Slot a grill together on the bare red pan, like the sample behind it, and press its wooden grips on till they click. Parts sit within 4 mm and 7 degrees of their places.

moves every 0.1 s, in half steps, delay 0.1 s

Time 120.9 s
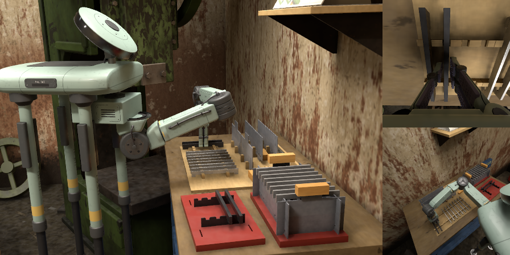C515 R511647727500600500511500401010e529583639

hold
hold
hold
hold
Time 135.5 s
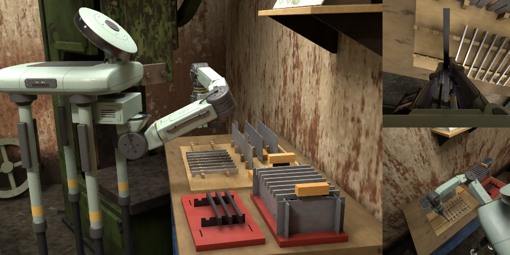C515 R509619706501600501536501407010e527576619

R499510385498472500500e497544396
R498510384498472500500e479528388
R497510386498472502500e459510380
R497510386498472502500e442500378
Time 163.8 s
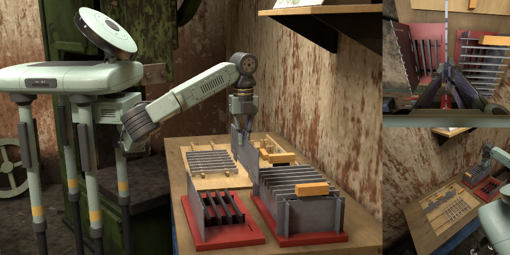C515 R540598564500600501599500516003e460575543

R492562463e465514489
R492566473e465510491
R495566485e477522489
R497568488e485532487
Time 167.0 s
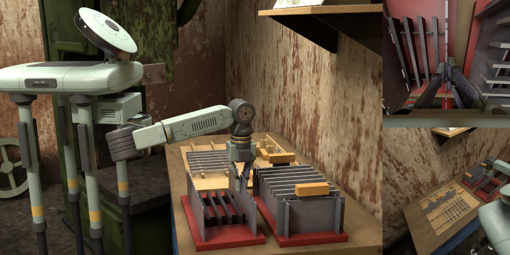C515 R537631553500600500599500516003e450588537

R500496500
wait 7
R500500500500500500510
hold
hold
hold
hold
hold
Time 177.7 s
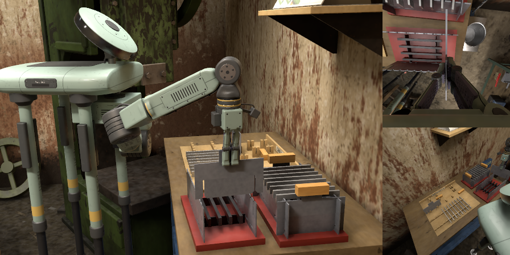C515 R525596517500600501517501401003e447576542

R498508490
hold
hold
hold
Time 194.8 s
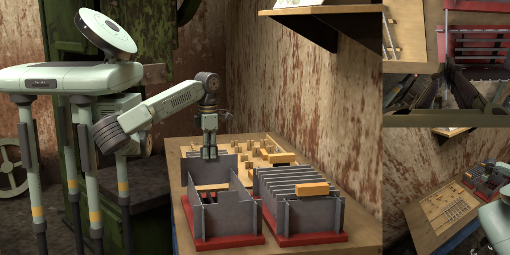C515 R513614583501600500515500401003e440582539

R500530500e477484507
R500530500e483488506
R500528500e491504498
R500524500e495510495
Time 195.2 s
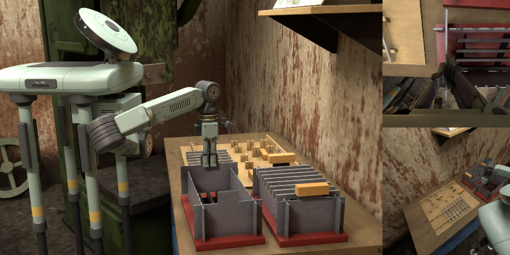C515 R513621583501600500515499401003e437581540

R500516500
R500510500
R500508500
hold
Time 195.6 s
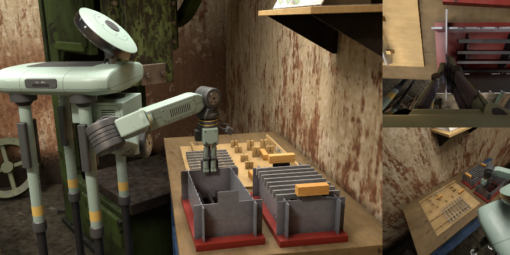C515 R513625583501600500515500401003e436583539

hold
R500498500
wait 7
R500500500500500500510
hold
hold
hold
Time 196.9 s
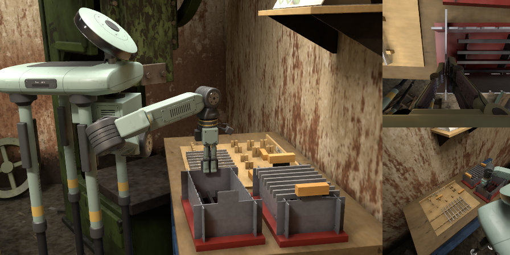C515 R513625583501600500515500401011e436583539

R500496500
R498486500
R498468500
R500438502
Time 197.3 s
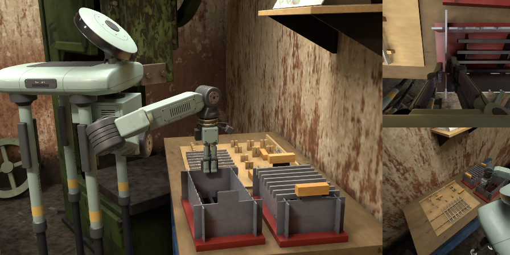C515 R513623583501600500515500401016e436581540

R501412506
R503400516e526462515
R504410528500500500505e543476509
R508452554e549480508
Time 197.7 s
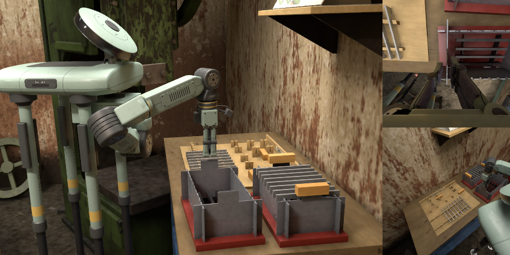C515 R513607584501600500515499401016e439575542

R511502575500502502500e554490504
R511544584e560504501
R512564579500502500500e561514499
R511570577
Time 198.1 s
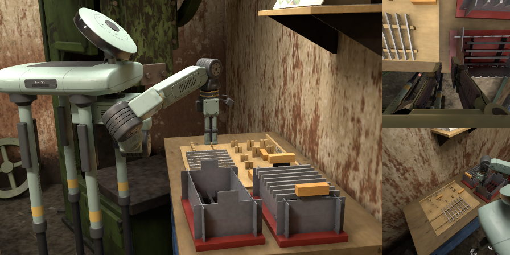C515 R515605598500600499514499401021e450573543

R509570578502502500500
R509572578e567512507
R511572577502502500500e584526510
R511570577502502500500e587524515
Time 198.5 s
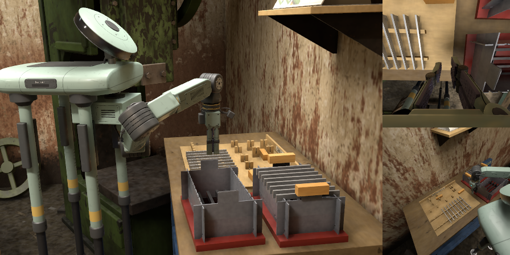C515 R517620615500600499513499401021e463574545

R511568575502502500500e590532519
R510564572e585528524
R507558560e565516526
R505540542
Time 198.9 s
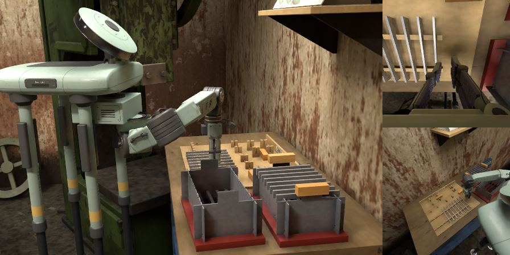C515 R520634631500600500512500401021e482580549

R503524524
R502510508
R500504502500502500500
hold
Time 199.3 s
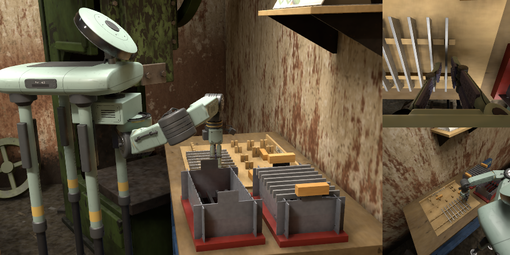C515 R521641637500600500512500401021e488580552

hold
R500514500
R500530500
R500534500
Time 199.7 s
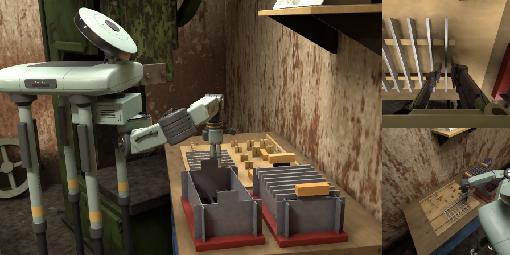C515 R521643637500600500511500401021e489581552

R500526500
R500514498
hold
R500500500
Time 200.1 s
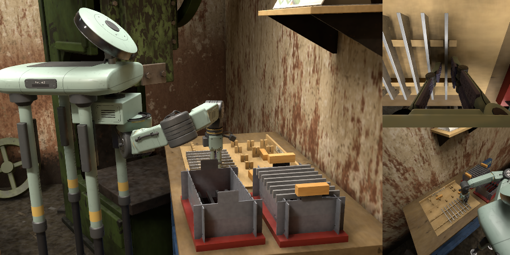C515 R521647637500600500511500401021e489582552

R500500500500500500479
hold
hold
hold
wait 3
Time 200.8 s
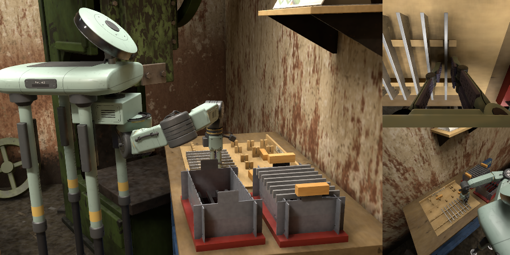C515 R521647637500600500511500401019e489582552

hold
hold
hold
hold
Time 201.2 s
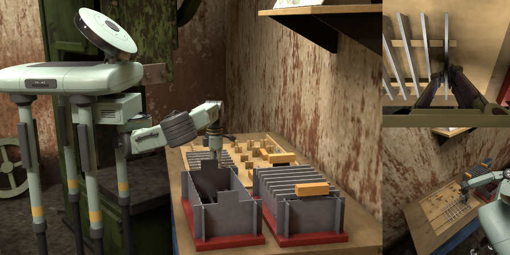C515 R521647637500600500511500401006e489582552

hold
hold
hold
R500482500
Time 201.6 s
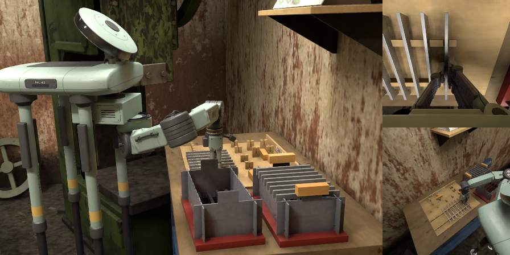C515 R521647637500600500511500401006e489582552

R500460500
R499428496
R500404490
R501392477
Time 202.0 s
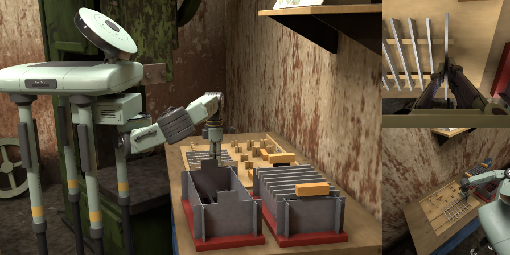C515 R521633636500600500511500401006e486577552

R500396465e467482491
R501404449
R501418432
R503438413
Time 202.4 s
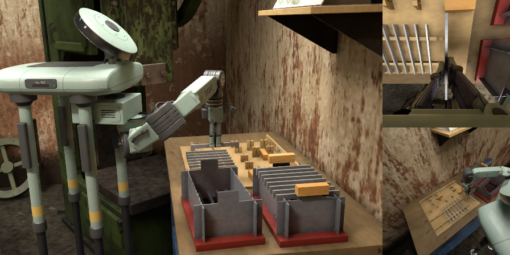C515 R521613625500600500511500401006e477575549

R502460399500498500500
R503480393e431524466
R504494390e418510473
R503500387498498500500e410494483
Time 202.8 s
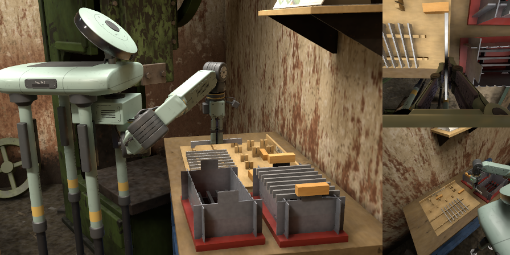C515 R521607603500600501512501401006e463579542

R503502385e419500487
R501500387e425494494
R502502389e436496498
R502500389498498500500e442486505
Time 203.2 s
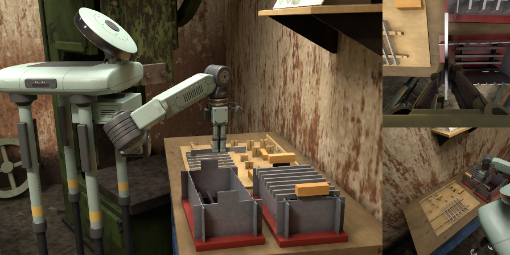C515 R522608582500600501513501401006e450579540

R503502385e455498502
R503500387e472512496
R504502388498498498500e478502501
R504502388e479488507
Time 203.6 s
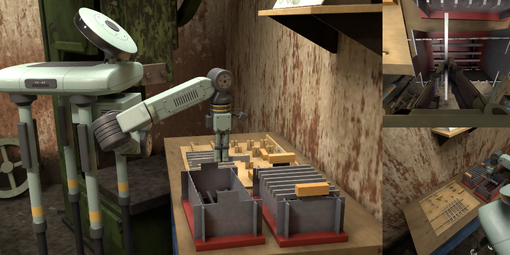C515 R522608555500600501514501401006e439579540

R504504390e490496502
R505510392
R504520397498498500500
R502530416
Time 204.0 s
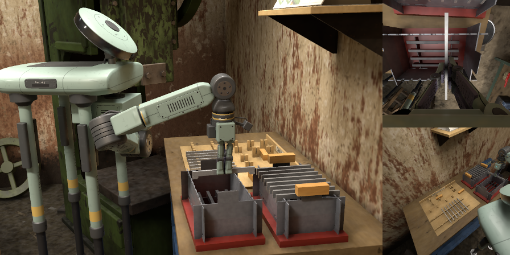C515 R523609535500600501515501401006e438579540

R502538434
R503538460
R505532485e494504499
R502518498e492496502
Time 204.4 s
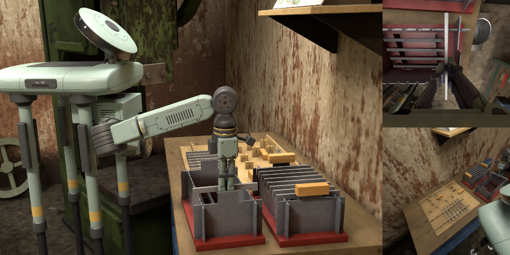C515 R523617523500600500516500401006e439584539

R500504500e496498501
Re498500500
hold
hold
R500502500
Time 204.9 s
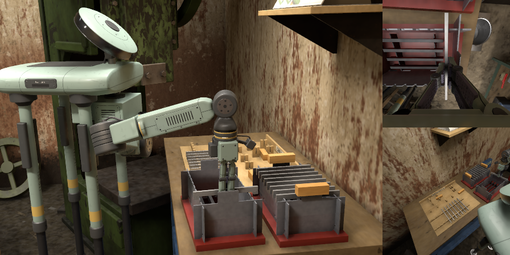C515 R523619523500600500516500401006e438584539

R500506500500502500500
R500510500
R500508500
R500508500
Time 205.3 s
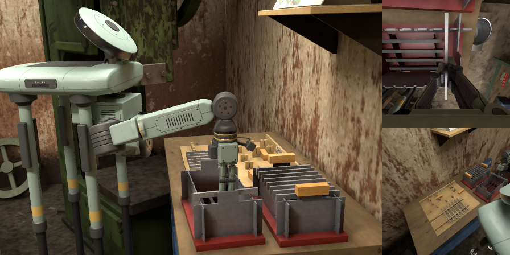C515 R523620523500600500515500401006e438584539

R500508500
R500508500
R500508500
R500508500
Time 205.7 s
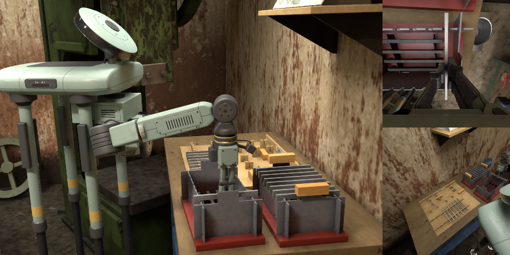C515 R523622523500600500515500401006e437585538

R500508500
R500508500
R500508500
R500504500
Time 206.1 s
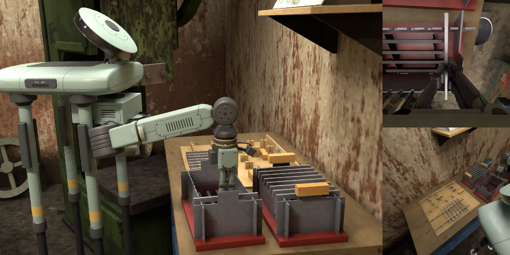C515 R523624523500600500515500401006e437586538

hold
hold
R500500500
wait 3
R500500500500500500510
R500500500500500500509
hold
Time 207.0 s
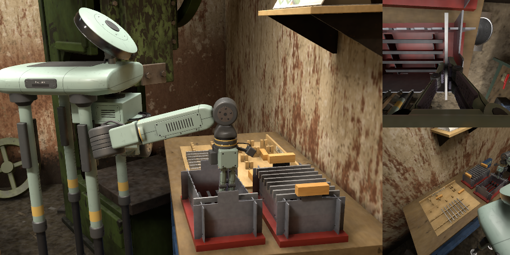C515 R523624523500600500515500401008e437586538

hold
R500494500
R500480500
R501458506
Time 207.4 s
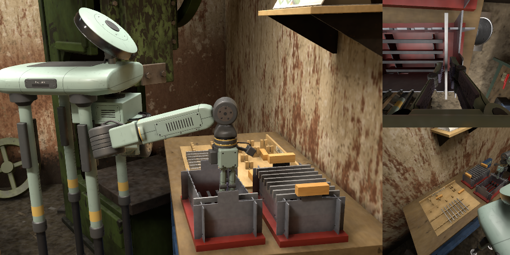C515 R523623523500600500515500401015e437586538

R502428518
R505420540500500500506
R509436570
R513462593500502500500
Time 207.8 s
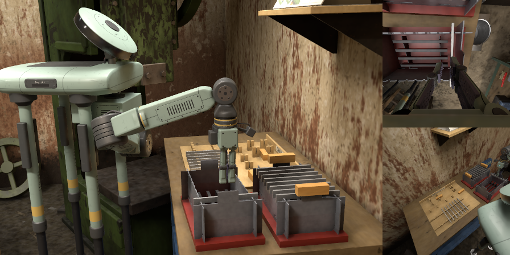C515 R524608531500600500515500401021e440578541

R513490606e511490504
R514510608e516502498
R515522605e518504498
R516528607
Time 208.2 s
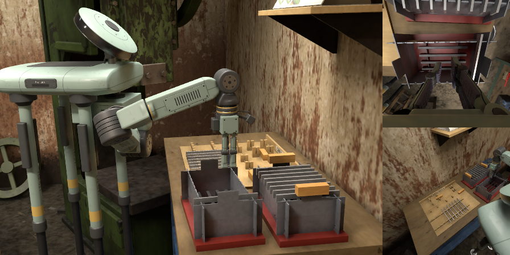C515 R527608553500600499514499401021e442576542

R514528608
R513528606502502500500e536504498
R511528606e543504499
R510528606
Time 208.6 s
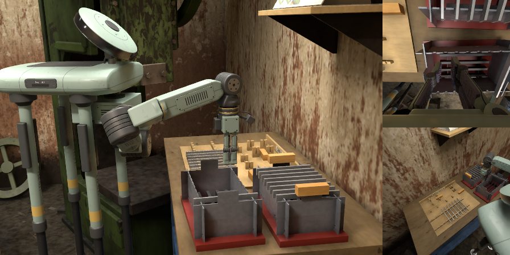C515 R530613573500600499513499401021e447576542

R503526606
R499526607502502500500
R495528606e559508507
R489528607e565516506
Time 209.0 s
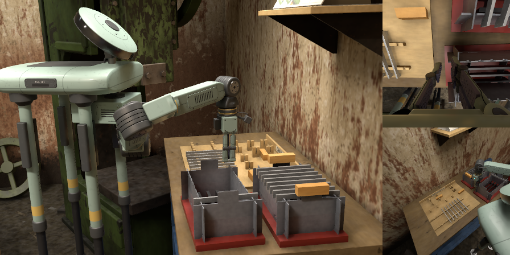C515 R530619596500600499512499401021e456573544

R484526604e566514510
R478526603e573516514
R476528602502502502500e578518519
R476532604e586522526
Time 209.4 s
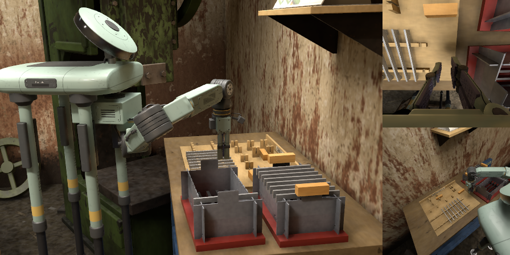C515 R526626621500600499512499401021e475576547

R476534602e582510535
R476540594e584520538
R479548581e578524538
R485550561e556518530
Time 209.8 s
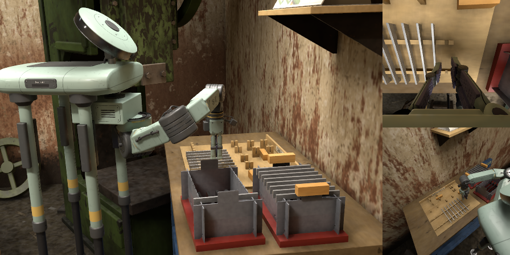C515 R521633639500600499511499401021e489579553

R491542535e531510518
R496526511e511510504
R500512502
hold
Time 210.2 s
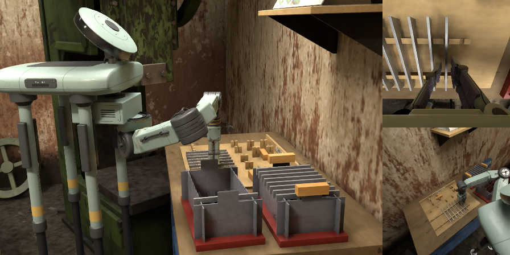C515 R519641646500600500511500401021e498582558

hold
hold
R500514500
R500528500
R500534500
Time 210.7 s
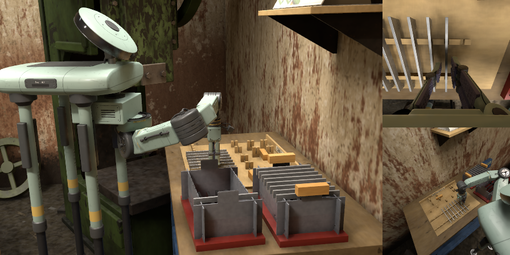C515 R520642646500600500511500401021e498582558

R500528500
R500516500
R500504500
hold
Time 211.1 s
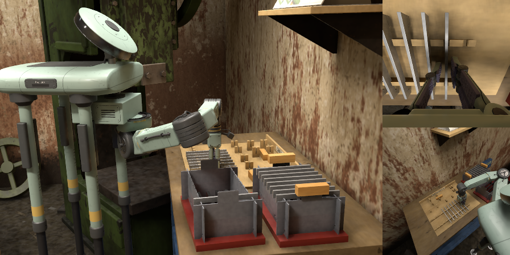C515 R520647646500600500511500401021e499584558

R500500500500500500479
R500500500
hold
hold
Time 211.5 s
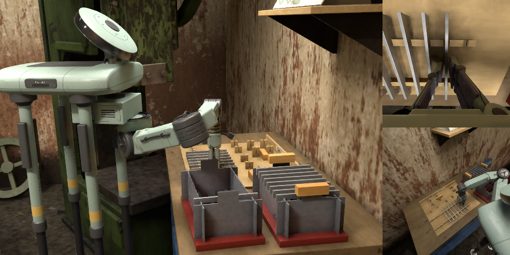C515 R520647646500600500511500401006e499584558

hold
hold
hold
hold
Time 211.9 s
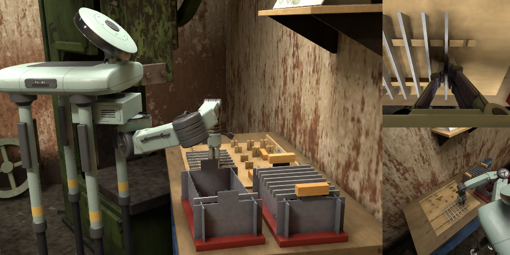C515 R520647646500600500511500401006e499584558

hold
hold
R500480500
R500458498
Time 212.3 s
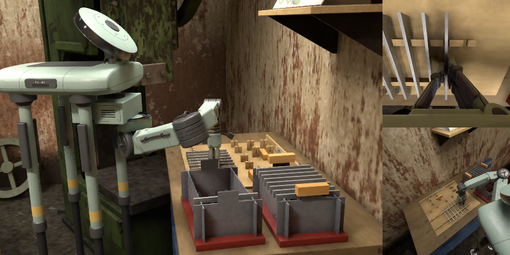C515 R519647646500600500511500401006e499584558

R501426494
R501402487
R501390477
R500396465e469478489
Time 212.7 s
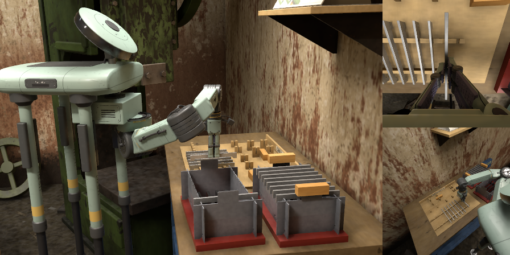C515 R520627643500600500511500401006e493577557

R500406445e460492478
R500420426e452502468
R502442407e444518459
R502464397498498500500e427514457
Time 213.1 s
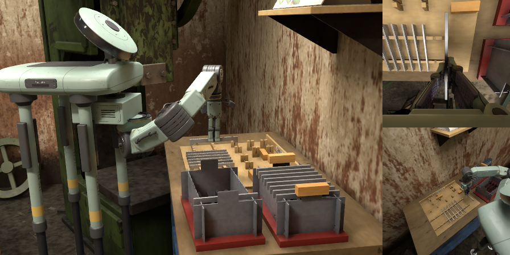C515 R520611631500600501511501401006e486577553

R502482389e406504457
R503492385e395496462
R503498385e395494472
R501500387e407500480
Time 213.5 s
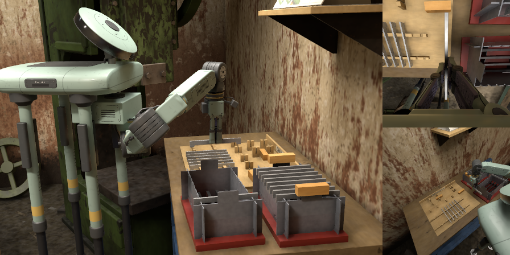C515 R520608608500600501512501401006e468578544

R503500385498498500500e413500487
R501500387e426500492
R501498385e430496497
R503498385e441494501
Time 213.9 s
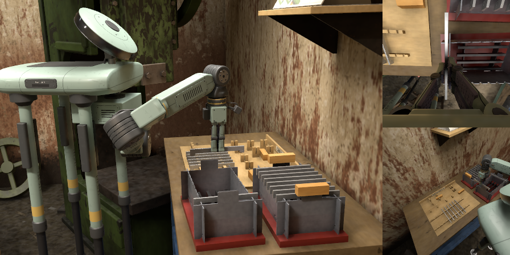C515 R521608583500600500513501401006e450579541

R504498388500498498500e455502500
R503500387e458492505
R503502387498498500500e470492505
R502502389
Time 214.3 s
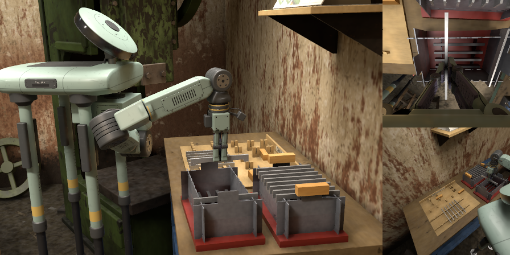C515 R521608559500600501514501401006e439578541

R503510393
R504520399
R504532417e492504500
R502540438e488496503
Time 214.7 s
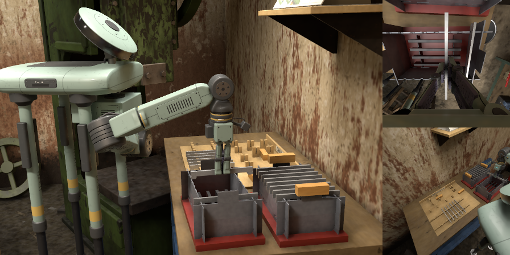C515 R521611537500600501515501401006e437581540

R502538465e492504500
R503534485e495512497
R502520498
hold
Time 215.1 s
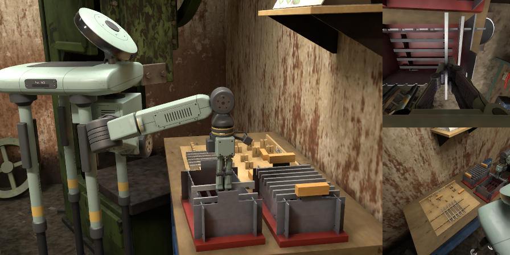C515 R522618530500600500515500401006e435582540

R500498500500498500500
hold
hold
R500500502
R500502502
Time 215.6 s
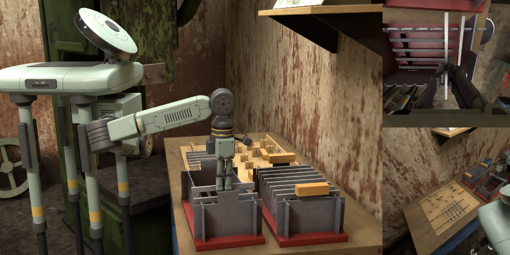C515 R522619530500600500516500401006e435582540

R502506500498498500500
R502508500
R500510500
R500510500
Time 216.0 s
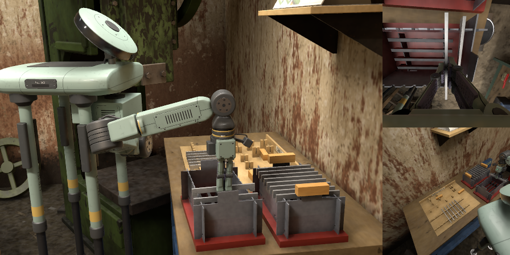C515 R522620530499600499516499401006e435583539

R500510500
R500510500
R500510500
R500510500
